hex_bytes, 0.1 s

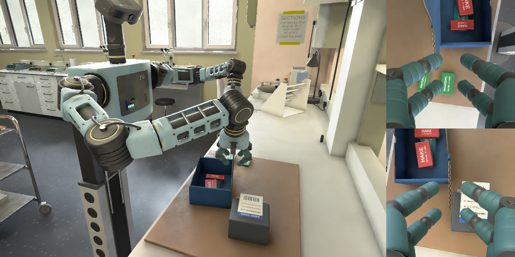R 122 358 668, 9 88 46, 98 0 -20, 24, tips 19 -20 131, 19 20 131, -19 20 131, -19 -19 131. L 163 334 1005, -12 92 -38, -97 -3 22, 19, tips 19 18 131, 19 -17 130, -19 -17 130, -19 17 130. Base. Camera 608, 0 36 93, 100 1 0

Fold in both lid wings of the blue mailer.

800800800800800800C8C8008008008008008008008008008008008007EE7C882C81C831803C9E800800800800800800800800800800800800800800800
